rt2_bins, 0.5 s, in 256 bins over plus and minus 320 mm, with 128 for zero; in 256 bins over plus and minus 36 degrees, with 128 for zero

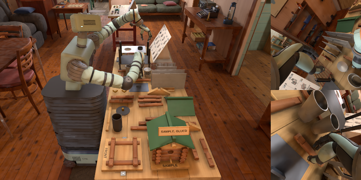R 500 126 54, 19 -26 -95, 3 96 -26, 30, tips 13 18 104, 18 61 105, 3 61 105. L 531 232 330, 0 0 -100, -96 26 0, 33, tips 13 -17 105, 18 -62 105, 4 -62 105. Base. Camera 446 -1180 836, 0 82 -58, 100 0 0

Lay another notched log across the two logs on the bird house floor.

0 128 131 126 127 128 131 160 128 128 128 128 128 128 128 128 128 128 128 128 128 128 128 149 128 128 128 128 128 128 128 128 128 128 128 128
